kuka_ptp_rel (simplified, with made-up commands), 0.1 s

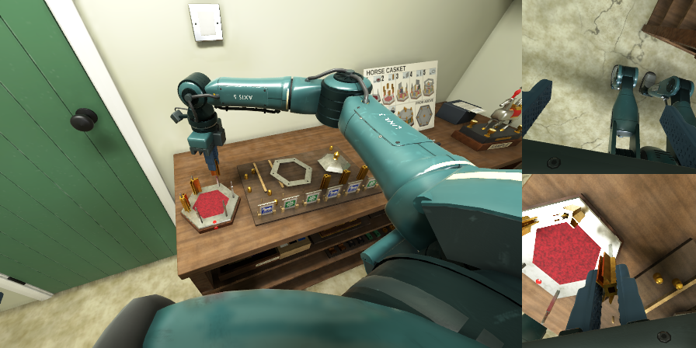R joints 92 26 -93 78 -88 89 1, 540 -128 124, 0 -1 -100, 77 -64 0, 16. L joints -8 130 21 133 126 -71 47, 304 263 233, 1 0 -100, 0 -100 0, 110. Torso joints 372. Base. Head -29 43. Camera 101 -41 485, 63 -36 -69, -49 -87 0

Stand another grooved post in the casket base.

R: PTP_REL {A1 -0.23, A2 -0.01, A3 -0.09, A4 -0.03, A5 -0.15, A6 -0.23, A7 -0.02}
R: GRIP(0.0)
